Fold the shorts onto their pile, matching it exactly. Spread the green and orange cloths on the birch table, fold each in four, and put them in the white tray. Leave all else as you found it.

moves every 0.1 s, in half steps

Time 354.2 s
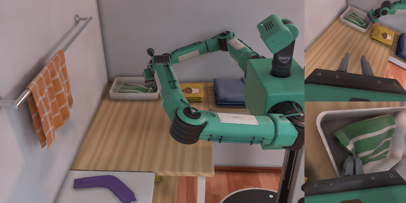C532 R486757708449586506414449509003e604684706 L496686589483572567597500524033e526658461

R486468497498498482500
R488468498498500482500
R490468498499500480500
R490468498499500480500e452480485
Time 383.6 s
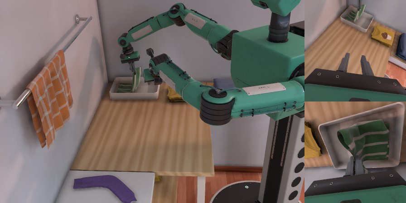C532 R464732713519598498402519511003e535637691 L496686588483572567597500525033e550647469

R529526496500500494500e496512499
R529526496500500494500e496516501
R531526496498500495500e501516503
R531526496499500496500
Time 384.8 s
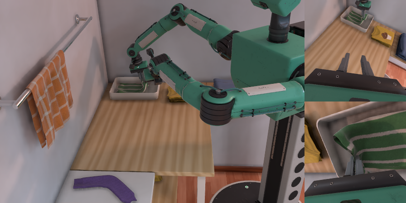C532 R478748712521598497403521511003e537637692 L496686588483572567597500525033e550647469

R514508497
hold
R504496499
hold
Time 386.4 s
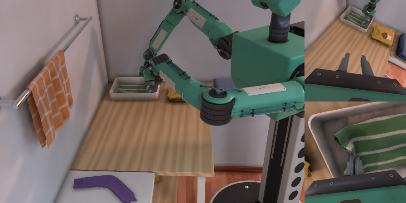C532 R483755710486599502402485510003e542625692 L496686588483572567597500525033e550647469

R506502494501500520500
R508504495503500520500
R508504495503500520500
R506502494501500520500
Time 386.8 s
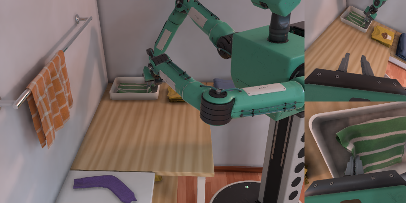C532 R484756709472596503405471510003e545623693 L496686588483572567597500525033e550647469

R506502494501500520500
R506502494503500520500
R506502494503500520500
R506502494501500520500
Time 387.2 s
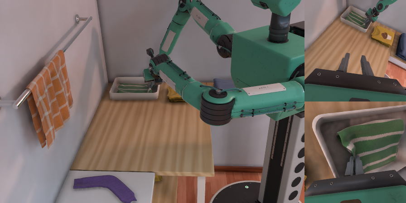C532 R485757708458591505410458509003e549624696 L496686588483572567597500525033e550647469

R506500496
R505498498501500504500
hold
hold
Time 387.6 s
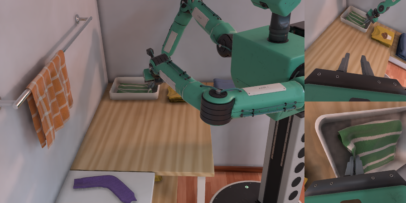C532 R486758707455589505411455509003e552625697 L495686588483572567597500525033e550647469

hold
hold
R502496501
R501498503
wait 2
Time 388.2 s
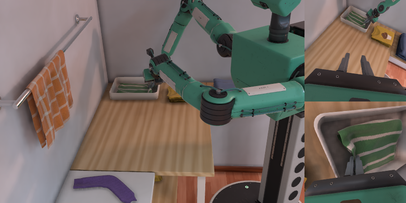C532 R485758708455589505411455509003e552626697 L496686588483572567597500525033e550647469

hold
R503496499500500500510
R503494499500500500508
R503494499
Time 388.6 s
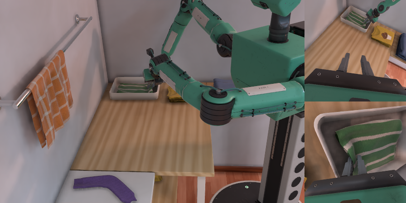C532 R485758708455589505411455509012e552625697 L496686588483572567597500525033e550647469

R503494499500500500505
R503494499501500498500
R504494499
R509490499499500497500
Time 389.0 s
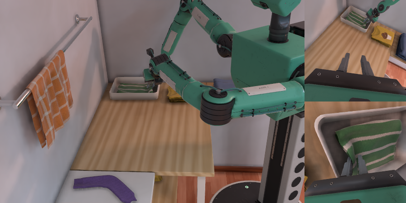C532 R486757708456590505411456509017e551624697 L496686588483572567597500525033e550647469

R511484498
R513482498501500498500
R514484497501500498500
R514484497499500497500
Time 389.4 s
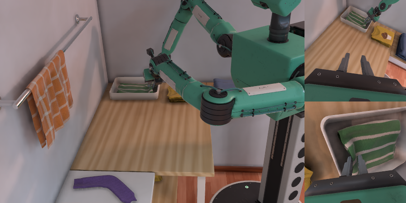C532 R488754707458590505410457510017e553621696 L496686588483572567597500525033e550647469

R513482498499500497503
R515482499
R513482498501500498500
R512476496500500494500
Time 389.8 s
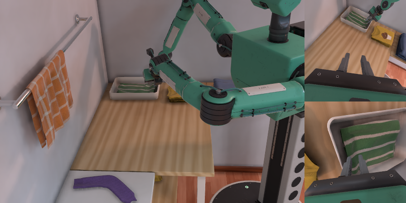C532 R490751707459591504409459510020e554618696 L496686589483572567597500525033e550647469

R508470495499500491505
R508466495499500491500
R508466495499500491503
R510466495499500491500
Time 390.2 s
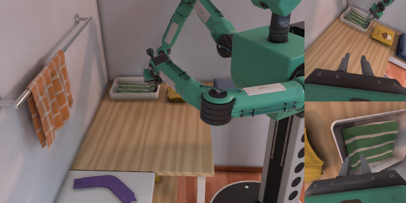C532 R492745706465594504407465510028e554611693 L495686588483572567597500525033e550647469

R505464493499500491500e508480495
R495454485499500491500e502472488
R483442477499500491500e493466478
R476436472499500491500e489462472
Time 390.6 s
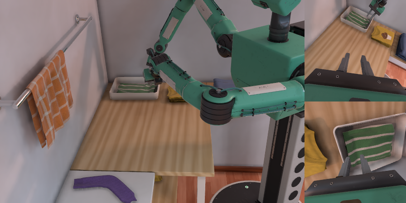C532 R490736703471596503405471510028e555604689 L496686589483572567597500525033e550647469

R475436470498498489500e492466474
R477436470497500490500e494470476
R476436472499500491503
R476436472499500491500
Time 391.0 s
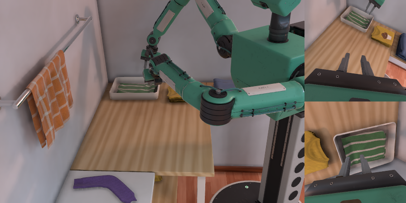C532 R485722697479598502403478510028e554596683 L496686588483572567597500525033e550647469

R476436472499500491500
R476436472499500491500e503486491
R478440473499500491500e505492498
R487462483e502500501
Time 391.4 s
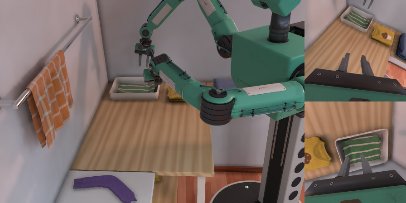C532 R479710692485599502402485510031e555591680 L495686588483572567597500525033e550647469

Re497504501
R503498499
hold
hold
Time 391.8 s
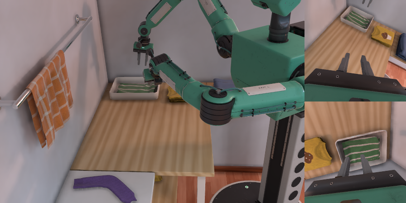C532 R478708691486599502402486511031e555591680 L496686589483572567597500525033e550647469

B500505496
B501514488
B502525479
R506492494500500500500 B503534471
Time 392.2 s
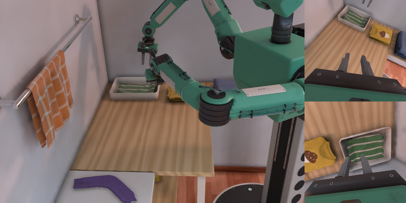C532 R487709691486599502402486515031e561591677 L499686588486572568598500521033e549647466

B504543464
B506551456
B507558450
B507563446
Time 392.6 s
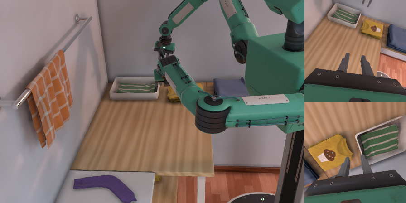C532 R513708688487599504405486528031e583591666 L511686584495572569600500507033e545647458

B508567444
B509570441
B509570440
B508569440
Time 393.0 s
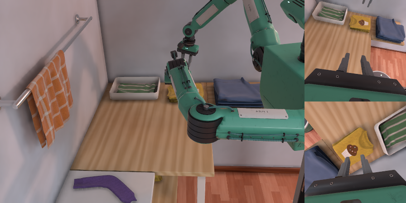C532 R545708678487599506411486544031e610591645 L526685576507572569600500490033e537647447

B508566443
R502498501 B507562447
B506556452
B505550457
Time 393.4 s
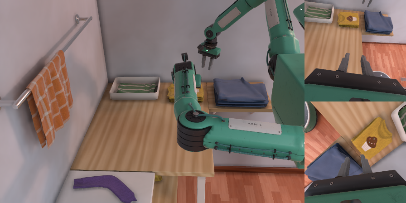C532 R572708666488599508419486557031e632592623 L538686568517572567597500475033e529647439

B504542464
B503533472
B502522481
B501512490
